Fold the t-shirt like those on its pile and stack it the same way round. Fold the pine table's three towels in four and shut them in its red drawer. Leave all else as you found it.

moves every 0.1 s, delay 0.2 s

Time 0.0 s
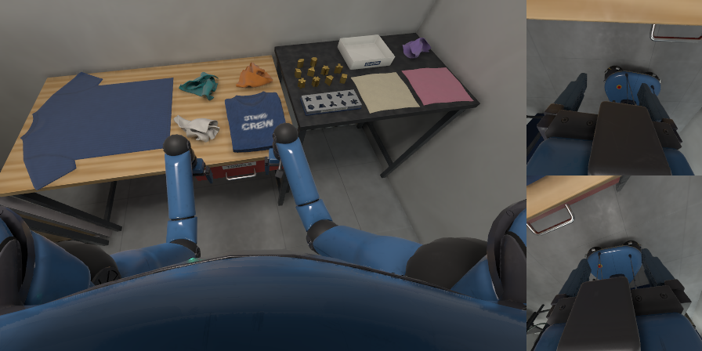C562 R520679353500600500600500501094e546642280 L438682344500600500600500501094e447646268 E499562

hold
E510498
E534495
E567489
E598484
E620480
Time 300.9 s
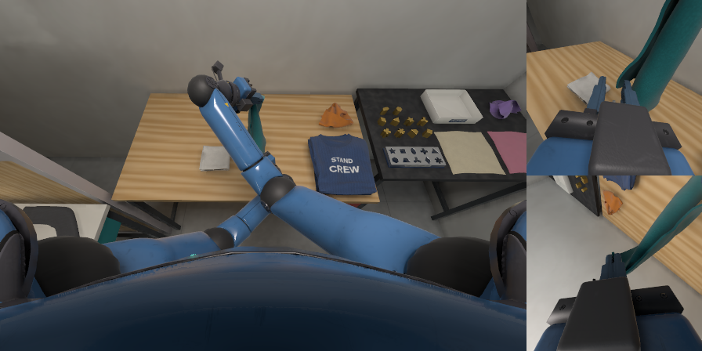C562 R501619388558560555438576482003e513618300 L486675375439517577578501562030e470642273 E500563

hold
hold
hold
hold
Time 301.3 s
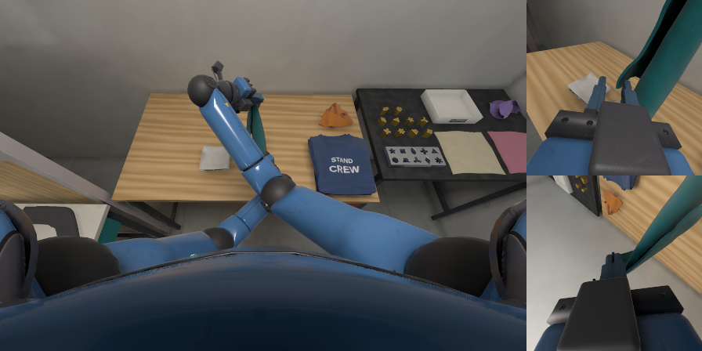C562 R501619388558560555438576482003e513618300 L485675376439517577578501562030e470642273 E500563

hold
hold
hold
hold
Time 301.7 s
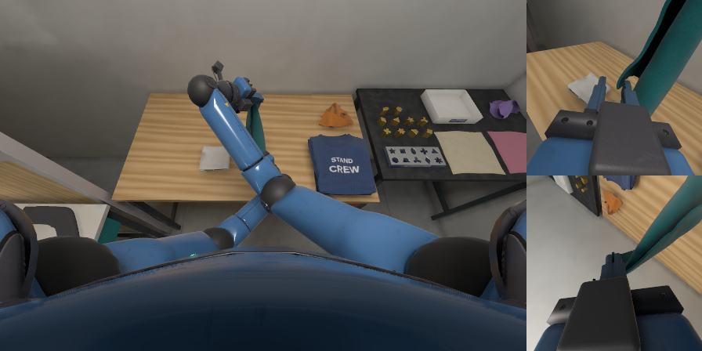C562 R501619388558560555438576482003e513618300 L485675376439517577578501562030e470642273 E500563

hold
hold
hold
hold
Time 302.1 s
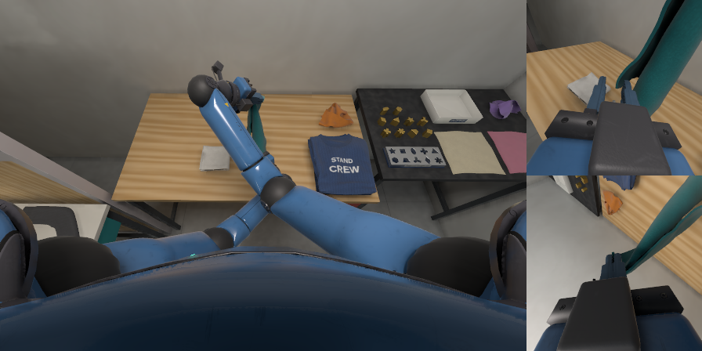C562 R501619388558560555438576482003e513618300 L485675376439517577578501562030e470642273 E500563

hold
hold
hold
hold
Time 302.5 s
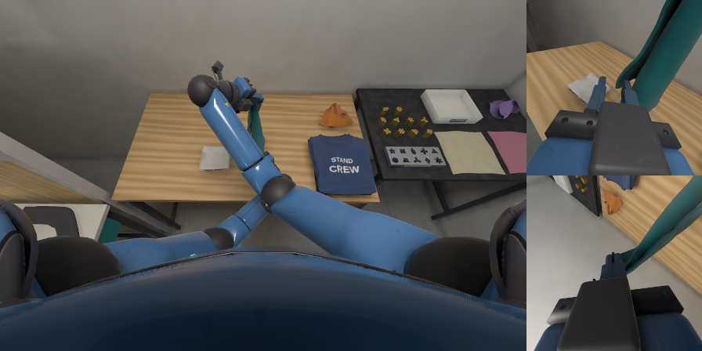C562 R501619388558560555438576482003e513618300 L485675376439517577578501562030e470642273 E500563

hold
hold
hold
hold
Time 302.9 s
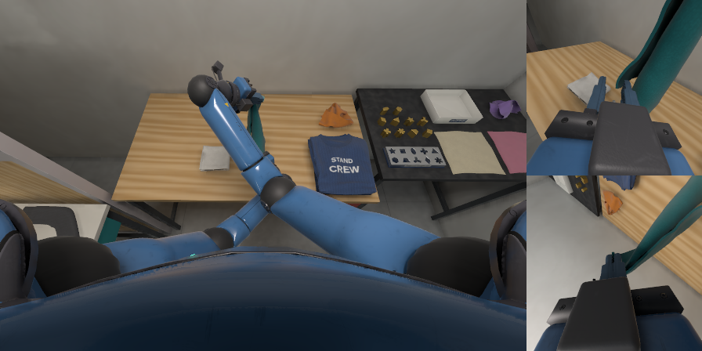C562 R501619388558560555438576482003e513618300 L485675376439517577578501562030e470642273 E500563

hold
hold
hold
hold
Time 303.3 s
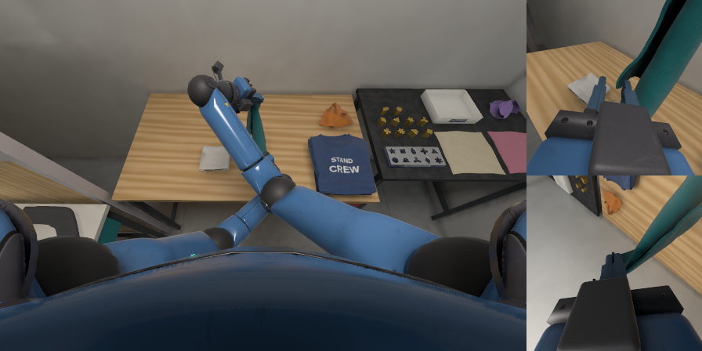C562 R501619388558560555438576482003e513618300 L485675376439517577578501562030e470642273 E500563

hold
hold
hold
hold
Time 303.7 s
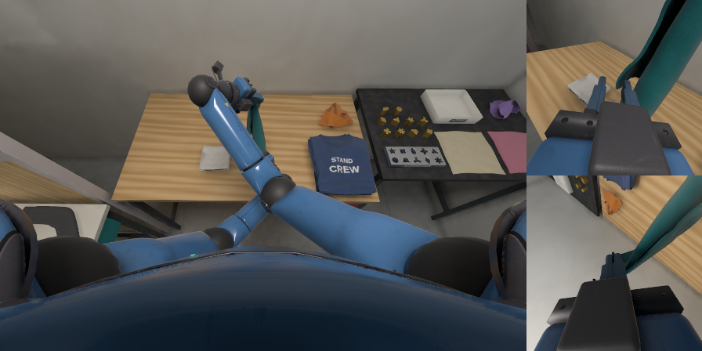C562 R501619388558560555438576482003e513618300 L485675376439517577578501562030e470642273 E500563

hold
hold
hold
hold
